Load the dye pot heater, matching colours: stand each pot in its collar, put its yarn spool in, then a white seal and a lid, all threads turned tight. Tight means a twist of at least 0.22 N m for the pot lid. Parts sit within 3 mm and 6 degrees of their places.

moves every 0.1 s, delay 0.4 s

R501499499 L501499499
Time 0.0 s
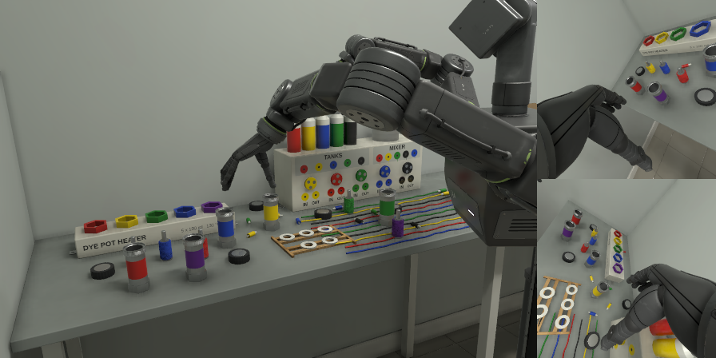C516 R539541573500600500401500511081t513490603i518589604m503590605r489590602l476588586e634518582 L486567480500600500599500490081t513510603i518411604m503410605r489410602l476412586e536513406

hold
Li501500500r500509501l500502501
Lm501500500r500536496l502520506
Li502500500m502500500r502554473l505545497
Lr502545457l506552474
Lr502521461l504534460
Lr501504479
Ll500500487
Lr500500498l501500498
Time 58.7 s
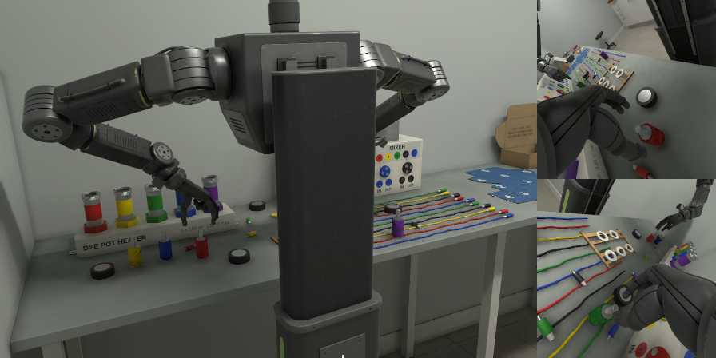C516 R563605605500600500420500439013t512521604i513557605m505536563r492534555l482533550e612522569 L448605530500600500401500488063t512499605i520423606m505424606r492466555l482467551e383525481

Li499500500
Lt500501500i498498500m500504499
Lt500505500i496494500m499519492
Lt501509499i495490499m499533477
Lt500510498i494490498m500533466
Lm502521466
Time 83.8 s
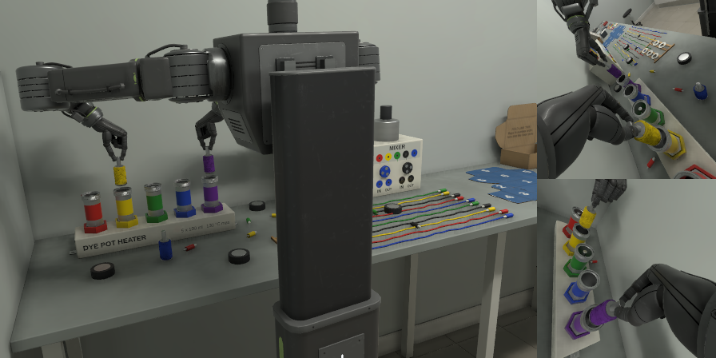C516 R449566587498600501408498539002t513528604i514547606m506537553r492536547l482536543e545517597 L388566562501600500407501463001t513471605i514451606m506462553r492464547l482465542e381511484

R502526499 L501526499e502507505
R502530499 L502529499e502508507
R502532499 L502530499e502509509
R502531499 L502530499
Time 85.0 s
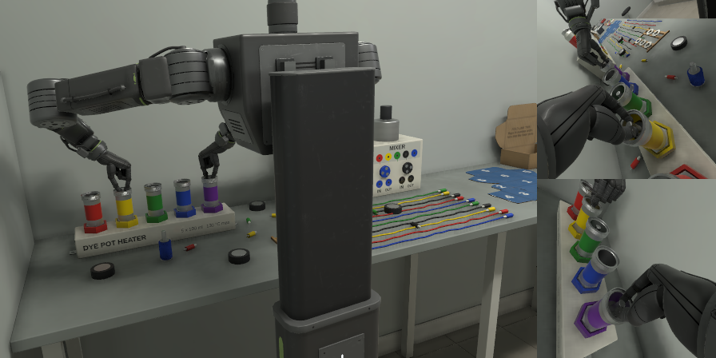C516 R449590587497600501408497539002t513528604i514547606m506537553r492536547l482536543e545531594 L388590562501600500407501463001t513471605i514451606m506462553r492464547l482465542e383520489

Rt501506498i501492497 Lt502492498i501508498
Rt500502499i500497499 Lt500497499i500503499
Rt500499500i500501500 Lt500501500i500499500
Rt500499500i500501500
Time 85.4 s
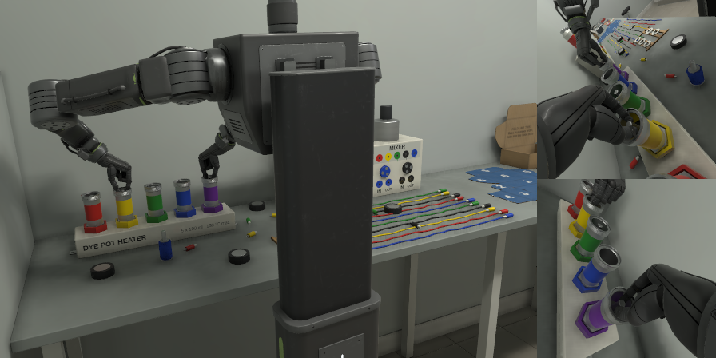C516 R449591587497600501408497539002t513528604i513547606m506537553r492536547l482536543e545532594 L388591562501600500407501463001t513471605i514451606m506462553r492464547l482465542e383520489

Rt500498500i500502500 Lt500502500i500498500
Rt500497500i500503500 Lt500503500i500497500
Rt500493500i500506499m500500501r500499501l500499501 Lt500506500i499494500m500500501r500501501l500500501
Rt499492501i499508499m500499504 Lt500507500i499493500m500499503r500502503
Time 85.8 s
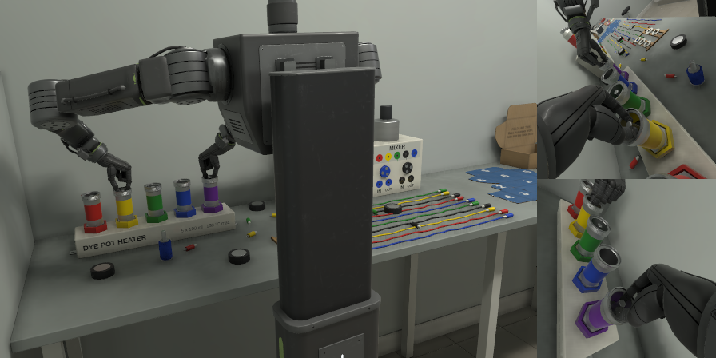C516 R449591587497600501408497539003t513527604i513548606m506537553r492536547l482536543e545532594 L388591562501600500407501463003t513471605i513451606m506462553r492464547l482465542e383520489

Rt499490501i499509499m500499503r500498503l500499503 Li499492500m500501504r500501505l500501503
Rt499489502m500499506r500498504l501498503 Lt500508500i499492500m500502507r500501504l501503504
R502500500t499493502m499500506r500499507l501498506 L501499499i499491501l501502505
R502493500t499500501i499502501r500500505l501499504 L502493499t499509501i498491501m500499503r500500502
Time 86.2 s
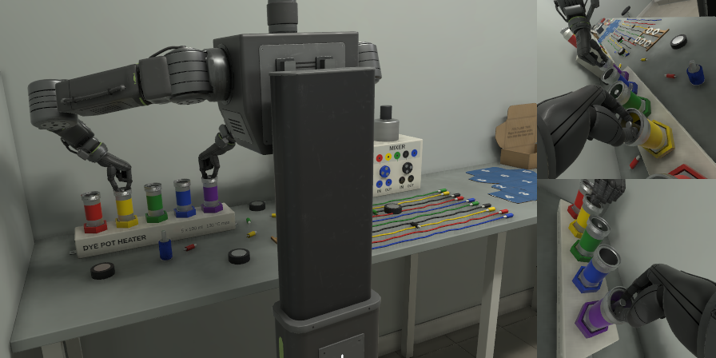C516 R449590587497600501408497539002t514528603i514549605m506537554r492536548l481535544e545532594 L388591562501600500407501463003t513472604i514451605m506462554r492465547l482465543e383520489

R504486499500501500500t500505499i500496500m500501499r500501500l500501500 L503485497t500507502i499492502m500500502r500500504l500500503
R512479497500503500500m500500497r500500498l501500498 L509479492500501500500t500499500i500501500r500500502l500499501
R523478493500505500500t501505498l501500498 L517478485501503500500t501493499i501506499m500501498r500499498l500499499
R539486488500509500500t499494502i499506502m500500503r500500502l500500501 L529488474501506500500r500500497l501500498
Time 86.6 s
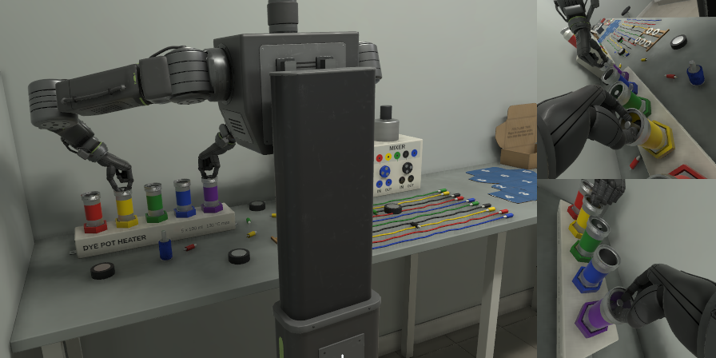C516 R449590587497600501408496539003t513528603i514551603m505536561r492534554l482533549e545531594 L388590562501600500407501463003t513472603i513449604m506464560r492466552l482468548e383520489

R552497485499513500500i499507502r500500502l500500501 L538502464500508500500l501500498
R560511482499515500500t499493502m500500503e545510494 L543516459500509500500t500506502i499495502m499500502r500501503l500500502e498499474
R562519482499516499500r500500501l500500501 L544525458499509500500m499500502r500501503l500500502e499500479
R562525482499516499500l500500501 L544531458500509500500m500500502r500500502
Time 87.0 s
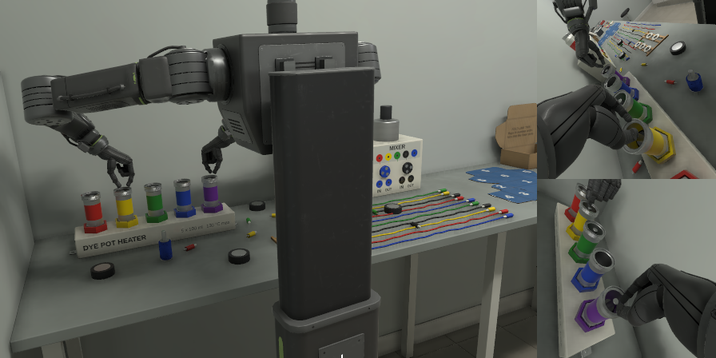C516 R453584586497600501409497542000t514532602i514547603m505536559r492534553l483533548e548529595 L391584559501600501406501465002t513471603i513450604m506464560r492466553l482467548e382518485

R561527483499516499500 L543533459500509500500m500500502r500500501l500500501
R561529483500516499500l500500501 L541533460500509500500
R561530482500516499500 L538531464500508500500
R561531482500515499500e543510475 L531526470500507500500
